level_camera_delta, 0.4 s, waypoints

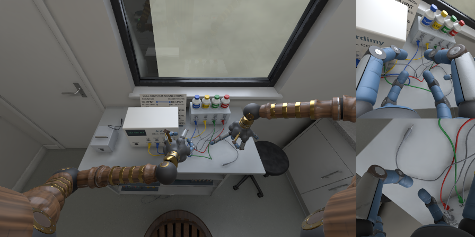R 351 786 462, -1 100 1, -14 -1 99, 22, tips 0 -21 163, 146 0 158, 0 21 163, -146 0 158. L 19 672 423, 23 48 85, 39 -84 37, 56, tips 0 38 178, 37 0 178, 0 -38 179, -38 0 179. Base. Head 0 50. Camera 1756, 0 77 64, 100 0 0

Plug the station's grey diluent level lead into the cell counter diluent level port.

R501516498500499499501t500500500i500500500m500500500r501500500 L499500500500500500501t500499500i500500500m500500500r499499500 B500500500
